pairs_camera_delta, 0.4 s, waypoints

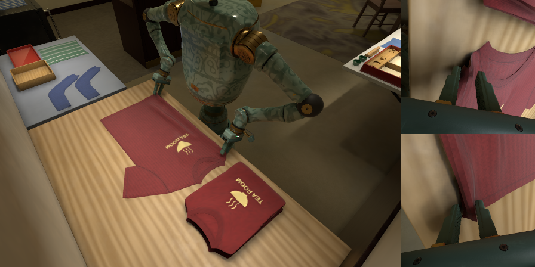R -278 -260 1506, -39 83 41, -66 5 -75, 24. L 119 89 1174, -38 82 42, -68 6 -73, 25. Base. Camera 949, 0 -68 -73

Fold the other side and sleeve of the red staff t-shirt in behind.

R: position x=+16 y=-32 z=-16 rotation rx=+0.9 ry=+0.9 rz=-0.9 | L: position x=+15 y=-32 z=-15 rotation rx=+0.9 ry=+1.0 rz=-0.9 | base forward=+0 left=+0 turn_left=+0.0
